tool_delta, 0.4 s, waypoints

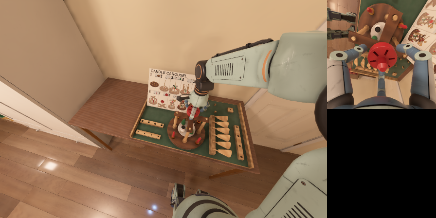R 161 480 340, 1 100 2, 39 -2 92, 75, tips 0 -45 146, 40 23 146, -39 23 146. Base. Camera 743, 0 81 59, 100 0 0

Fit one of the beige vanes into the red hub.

R500500489500500500501t500501500i498499500m501499500 B500500500
